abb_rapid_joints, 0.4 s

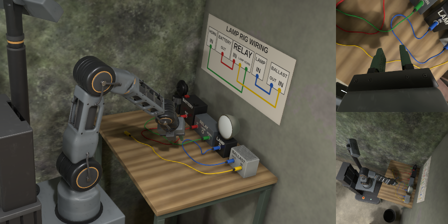R joints -2 2 128 43 20 96, 490 63 97, 54 26 -80, 68 -69 24, 36. Torso joints 402. Base. Camera -415 -1026 951, 54 69 -47, 81 -57 10
MoveAbsJ [-2.4,2.1,128.2,43.5,20.2,96.2], vmax, fine, tool0;
g_MoveTo 36.1;
Set_torso [401.6];
Set_base [0.0,0.0,0.0];

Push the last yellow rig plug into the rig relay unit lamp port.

MoveAbsJ [-5.0,4.8,127.1,59.2,38.8,70.6], vmax, fine, tool0;
